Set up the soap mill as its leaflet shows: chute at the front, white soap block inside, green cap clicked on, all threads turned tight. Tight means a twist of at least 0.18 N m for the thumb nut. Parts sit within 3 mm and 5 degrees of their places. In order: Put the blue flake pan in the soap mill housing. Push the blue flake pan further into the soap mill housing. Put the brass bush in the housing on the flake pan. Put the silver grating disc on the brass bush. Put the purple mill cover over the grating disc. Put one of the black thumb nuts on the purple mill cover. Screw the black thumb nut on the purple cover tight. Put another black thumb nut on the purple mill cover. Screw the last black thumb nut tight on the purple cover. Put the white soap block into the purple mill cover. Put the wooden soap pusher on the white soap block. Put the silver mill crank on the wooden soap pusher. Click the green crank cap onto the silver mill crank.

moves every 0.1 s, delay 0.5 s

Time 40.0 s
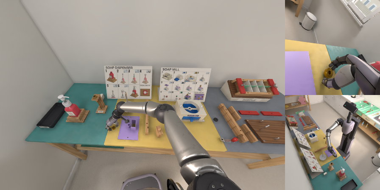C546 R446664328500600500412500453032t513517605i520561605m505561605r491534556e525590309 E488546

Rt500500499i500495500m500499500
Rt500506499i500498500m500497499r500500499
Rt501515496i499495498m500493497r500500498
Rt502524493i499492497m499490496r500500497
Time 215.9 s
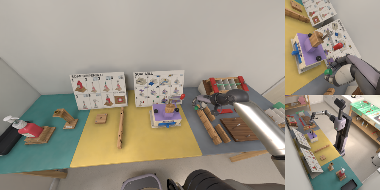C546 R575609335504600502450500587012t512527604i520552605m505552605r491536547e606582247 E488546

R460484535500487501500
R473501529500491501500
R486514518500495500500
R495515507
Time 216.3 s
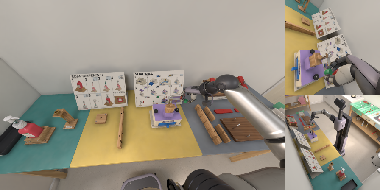C546 R556596338504600502435500576012t512527604i520552605m505552605r491536547e604573262 E488546

R498508501501499500500
hold
R499500499
hold
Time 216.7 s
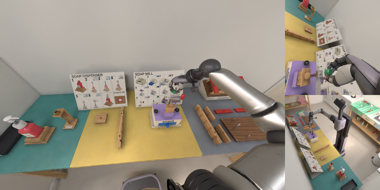C546 R543592348503600502425501566012t512527604i520552605m505552605r491536547e599565273 E488546

hold
R500502499
R500504499501500501500
R500506499
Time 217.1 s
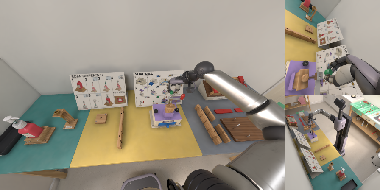C546 R542595350503600503424500565012t512527604i520552605m505552605r491536547e599565274 E488546

R500506499502500501500
R500506498502500501500
R500506498502500502500
R500506498
R500506499501500501500
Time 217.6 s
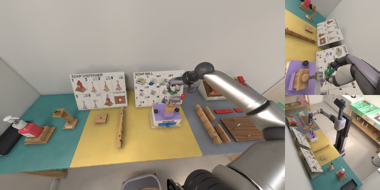C546 R543596350502600503424499565012t512527604i520552605m505552605r491536547e599566273 E488546

R500505499501500501500
R500504500
R500503500
R499503499
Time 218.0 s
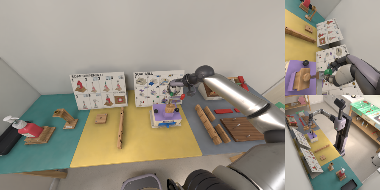C546 R543598349500600505424497565012t512527604i520552605m505552605r491536547e600568271 E488546

R499503499
R499503499
R499503500
R499503500
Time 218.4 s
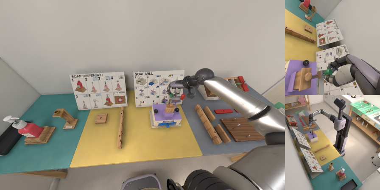C546 R543600349499600506424495565012t512527604i520552605m505552605r491536547e601568271 E488546

R499503500
hold
hold
hold
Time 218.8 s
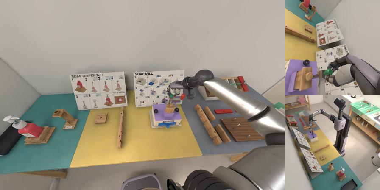C546 R543601349499600506424495565012t512527604i520552605m505552605r491536547e601569270 E488546

R499502499
R499504499
R499506499
R499508499
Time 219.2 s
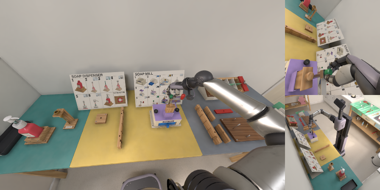C546 R543603349499600506424495565012t512527604i520552605m505552605r491536547e601569270 E488546

R499510500t503515495
R499512500
R500513500
R500516500
hold
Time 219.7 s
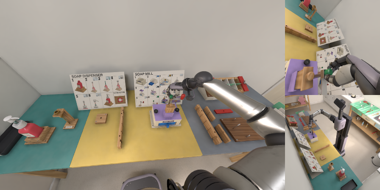C546 R543603350499600507424495565012t511527604i520552605m505551605r491536547e601569271 E488546

hold
hold
R500512502497500499500
R500509502
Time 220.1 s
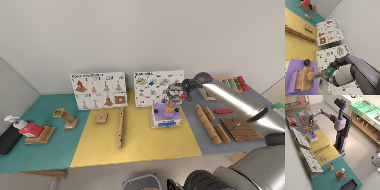C545 R543604350499600508424494565012t511527604i520552605m505552605r491536547e601569271 E488546

R500505502497500499500
R500501501
R499498501
R499495500
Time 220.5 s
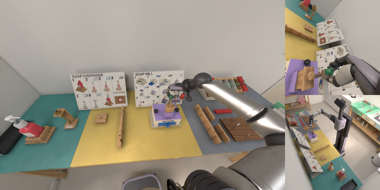C545 R543604350499600508425494565012t511528604i520552605m505552605r491536547e601569272 E488546

Rt502516495i499492498m500494498
hold
hold
hold
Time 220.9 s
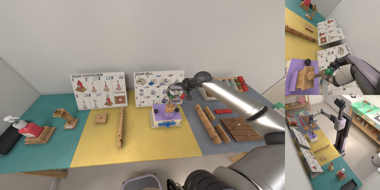C546 R543604349500600505424497565012t512527604i520552605m505552604r491536547e601569271 E488546

Rt501512496i498494498m500495498
Rt500504499i499498499m500498499
Rt500499500i500501500m500501500
Rt500498500i500502500m500502500
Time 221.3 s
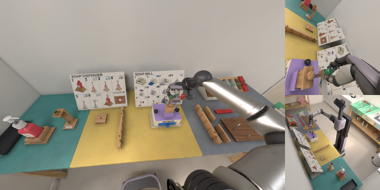C546 R543603349500600505424497565012t512527604i520553606m505552605r491536547e601568271 E488546

Rt500497500i500503500m500503500
Rt500496500i500504500m500504500
Rt500490500i500510500m500510500r500499504
Ri500508500m500508500r500497505
Rt501494500r500498506
Rr500499505
Rr500500504
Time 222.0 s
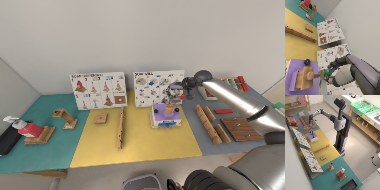C546 R543603349500600505424497565018t512524604i520555606m505555605r491536547e601568271 E488546

hold
hold
hold
R499487499t500492500i500508500m500508500
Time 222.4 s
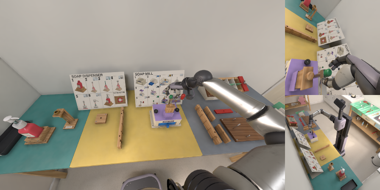C546 R543603349500600505424497565035t512516604i520564606m505563605r491534552e601568271 E488546

R499474497t500488500i500512500m500512500
R501460488
R503455476
R506460461
R508470451
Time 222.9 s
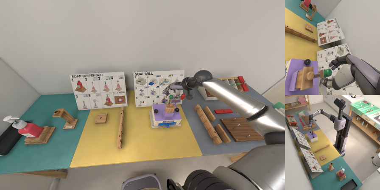C546 R543603349500600505424497565036t513515605i520564606m505564605r491534555e601568271 E488546

R507481453
R506488461
R503494476
hold
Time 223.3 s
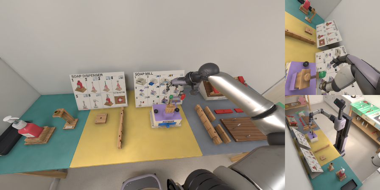C546 R544589344500600505425497566059t513504605i520575606m505575605r491534555e602568268 E488546

hold
hold
hold
hold
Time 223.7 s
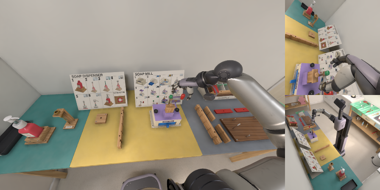C546 R547583329500600506425496566060t513503605i520576606m505575605r491534555e605573260 E488546

hold
hold
hold
hold
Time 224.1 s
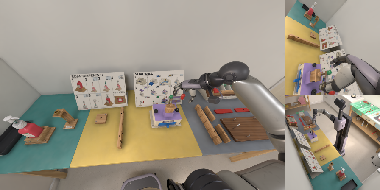C546 R547582328500600505424497565060t513503605i520576606m505575605r491534555e605574259 E488546

hold
hold
hold
hold
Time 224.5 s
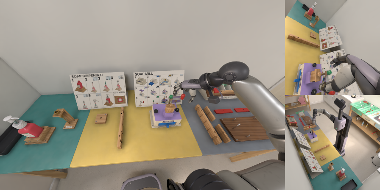C546 R547582328500600505424497565060t513503605i520576606m505575605r491534555e605574259 E488546

hold
hold
hold
hold
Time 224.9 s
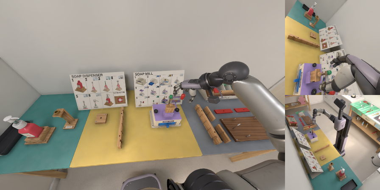C546 R547582328500600505424497565060t513503605i520576606m505575605r491534555e605574259 E488546

done
